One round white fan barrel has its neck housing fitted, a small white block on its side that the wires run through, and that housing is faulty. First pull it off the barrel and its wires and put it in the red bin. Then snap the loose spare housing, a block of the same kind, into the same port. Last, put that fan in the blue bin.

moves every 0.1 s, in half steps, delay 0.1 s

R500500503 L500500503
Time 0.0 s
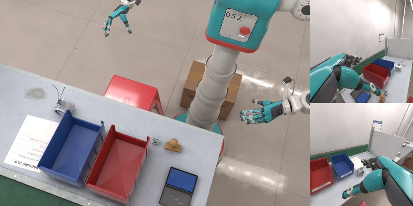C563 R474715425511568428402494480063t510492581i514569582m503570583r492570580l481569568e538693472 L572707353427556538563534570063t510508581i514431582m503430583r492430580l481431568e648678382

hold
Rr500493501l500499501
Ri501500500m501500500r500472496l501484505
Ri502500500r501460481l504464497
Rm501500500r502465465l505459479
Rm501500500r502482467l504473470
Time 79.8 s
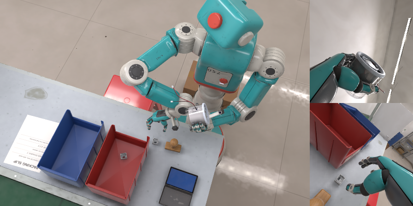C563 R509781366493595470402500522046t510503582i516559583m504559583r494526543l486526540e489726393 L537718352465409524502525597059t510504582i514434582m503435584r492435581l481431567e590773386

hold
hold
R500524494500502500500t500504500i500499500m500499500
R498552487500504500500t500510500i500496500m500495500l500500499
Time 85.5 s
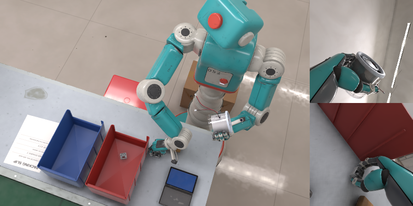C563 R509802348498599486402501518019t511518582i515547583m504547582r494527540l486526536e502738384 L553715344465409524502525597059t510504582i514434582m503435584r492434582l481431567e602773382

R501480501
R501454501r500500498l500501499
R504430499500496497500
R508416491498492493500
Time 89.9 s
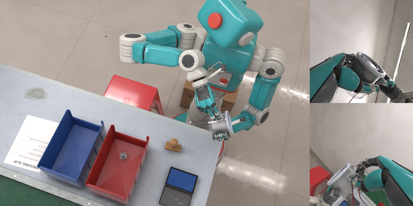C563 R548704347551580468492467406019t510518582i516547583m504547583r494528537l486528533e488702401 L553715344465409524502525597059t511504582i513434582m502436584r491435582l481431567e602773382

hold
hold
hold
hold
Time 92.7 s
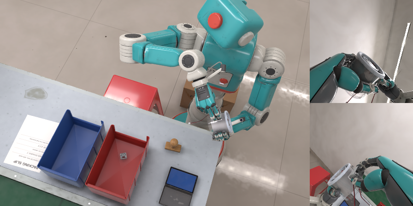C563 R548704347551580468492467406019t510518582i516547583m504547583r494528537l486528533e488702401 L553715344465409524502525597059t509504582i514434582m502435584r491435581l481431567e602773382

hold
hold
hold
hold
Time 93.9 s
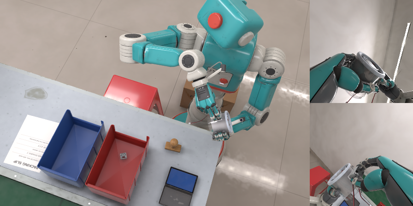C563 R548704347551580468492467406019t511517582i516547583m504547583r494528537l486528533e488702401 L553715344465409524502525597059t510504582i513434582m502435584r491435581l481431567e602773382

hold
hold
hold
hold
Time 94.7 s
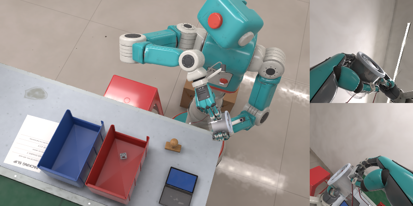C563 R548704347551580468492467406019t511517582i516547583m504547583r494528537l486528533e488702401 L553715344465409524502525597059t511504582i513434582m502435584r491435581l481431567e602773382

R501500501501500499500
R500500503501500496500
R500500503501502496500
R500500503501502496500
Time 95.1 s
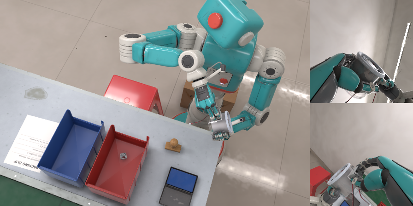C563 R548704347552579468492468406019t511517582i516547583m504547583r494528537l486528533e488702401 L553715344465409524502525597059t510504582i513434582m502435584r491435581l481431567e602773382

R501502501503502494500
R501502501
R500500503501502496500
R500500503501502496500 Lt499458493i500521501r501508501
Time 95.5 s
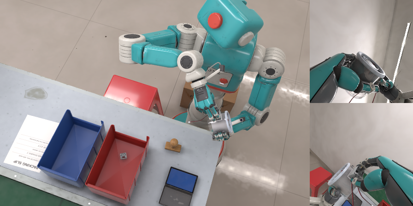C563 R547705347554578469489469405019t511517582i516547583m504547583r494528537l486528533e488702401 L553715344465409524502525597059t510504582i513434582m502435584r491435581l481431567e602773382

R503502503
R506504500
R506506500
R506506500
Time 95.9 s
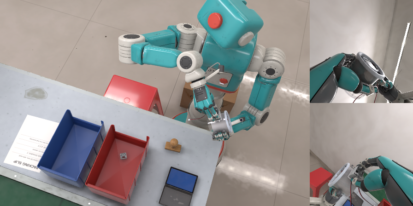C563 R548705347555577469488470405019t511517582i516547583m504547583r494528537l486528533e488703401 L553715344465409524502525597059t507504581i514434582m502436584r492435581l481431567e602773382

R504506501
R504504501
hold
R504502501 Lt503458494
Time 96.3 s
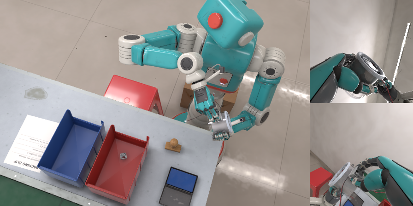C563 R548706346555577469488470405019t511518582i516547583m504547583r494528537l486528533e488703401 L553715344465409524502525597059t507504581i514434582m502435584r492435581l481431567e602773382

hold
hold
hold
Lt503458494
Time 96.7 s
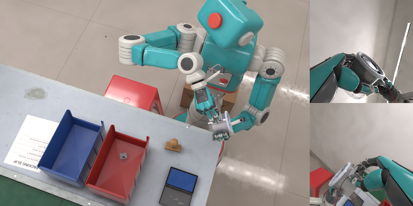C563 R548706346555577469488470405019t511518582i516547583m504547582r494528537l486528533e488703401 L553715344465409524502525597059t508504581i514434582m503436584r492435581l481431567e602773382

hold
hold
hold
hold
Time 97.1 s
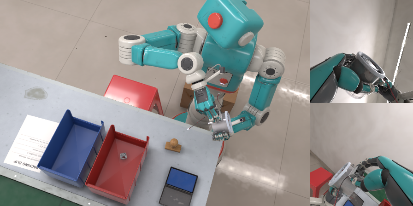C563 R548706346555577469488470405019t511517582i516547583m504547582r494528537l486528533e488703401 L553715344465409524502525597059t510504582i514434582m502436584r492435581l481431567e602773382

hold
hold
hold
hold
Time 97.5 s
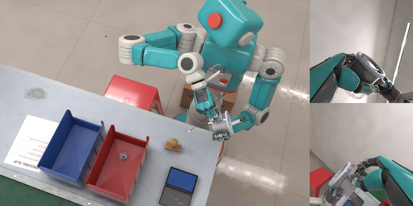C563 R548706346555577469488470405019t511518582i516547583m504547582r494528537l486528533e488703401 L553715344465409524502525597059t509504582i514434582m502436584r492435581l481431567e602773382

hold
hold
hold
hold
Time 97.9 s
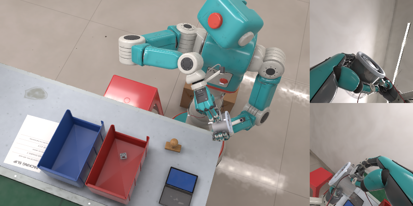C563 R548706346555577469488470405019t511517582i516547583m504546582r494528537l486528533e488703401 L553715344465409524502525597059t510504582i514434582m502436584r492435581l481431567e602773382

hold
hold
hold
Ri498491497
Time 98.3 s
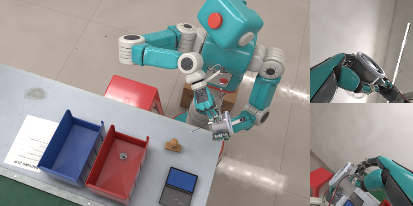C563 R548706347555577469488470405019t511517582i516547583m504546582r494528537l486528533e488703401 L553715344465409524502525597059t510504582i514434582m502436584r492435581l481431567e602773382

hold
hold
hold
hold
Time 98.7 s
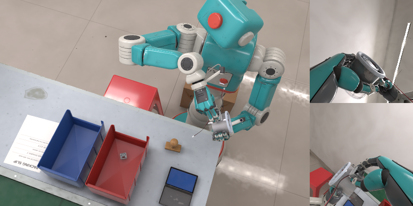C563 R548706346555577469488470405019t511517582i515547582m504546582r494528537l486528533e488703401 L553715344465409524502525597059t510504582i514434582m502436584r492435581l481431567e602773382

hold
hold
hold
hold
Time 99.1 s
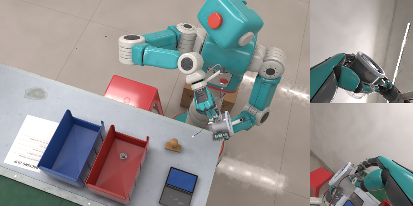C563 R548706346555577469488470405019t511517582i515547582m504546582r494528537l486528533e488703401 L553715344465409524502525597059t510504582i514434582m502435584r492435581l481431567e602773382

hold
hold
hold
hold
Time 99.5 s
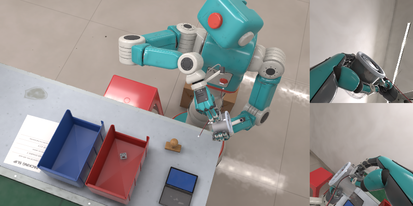C563 R548706346555577469488470405019t511517582i515547582m504546582r494528537l486528533e488703400 L553715344465409524502525597059t510504582i514434582m502436584r492435581l481431567e602773382

hold
hold
Rt500517494i500491498
hold
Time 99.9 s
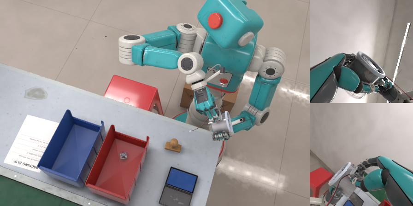C563 R548706346555577469488470405019t511517582i515547582m504546582r494528537l486528533e488703400 L553715344465409524502525597059t510504582i514434582m502436584r492435581l481431567e602773382

hold
hold
hold
hold
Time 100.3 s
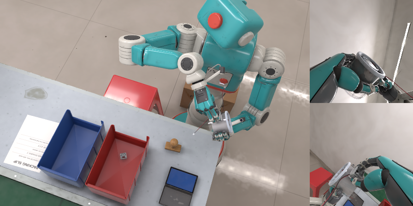C563 R548706346555577469488470405019t511518582i516547582m504547582r494528537l486528533e488703400 L553715344465409524502525597059t510504582i514434582m502436584r492435581l481431567e602773382

hold
hold
hold
hold
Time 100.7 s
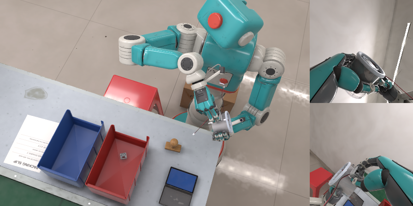C563 R548706346555577469488470405019t511518582i516547582m504547582r494528537l486528533e488703401 L553715344465409524502525597059t510504582i514434582m502435584r492435581l481431567e602773382

hold
hold
hold
hold
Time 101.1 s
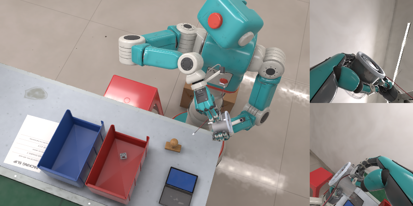C563 R548706346555577469488470405019t510518582i516547582m504547582r494528537l486528533e488703401 L553715344465409524502525597059t510504582i514434582m502436584r492435581l481431567e602773382

hold
hold
hold
hold
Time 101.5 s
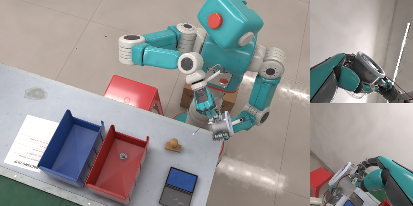C563 R548706346555577469488470405019t510518582i516547582m504547582r494528537l486528533e488703401 L553715344465409524502525597059t510504582i514434582m502435584r492435581l481431567e602773382

hold
hold
hold
hold
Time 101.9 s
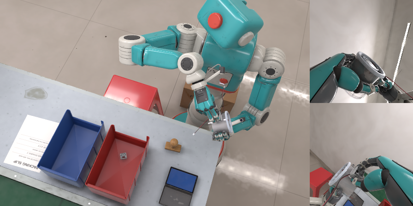C563 R548706346555577469488470405019t510518582i516547582m504547582r494528537l486528533e488703401 L553715344465409524502525597059t510504582i514434582m502436584r492435581l481431567e602773382

R503504503496494501500t501519493i499489498m500490497
R506506503493490504500t503526488i498486496m499487495
R504508501493492504500t503526487i498485495m499486494
R506508500t503527487i498483495m499484494
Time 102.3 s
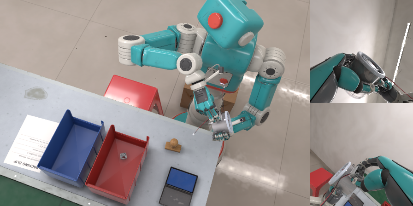C563 R548707347555577468492467406018t511519582i515547583m504547582r494528537l486528533e487704401 L553715344465409524502525597059t510504582i514434582m502436584r492435581l481431567e602773382

R507510498499498501500i499483494m500485494
R510512498t502527487
R511516497500498500500
R513520498
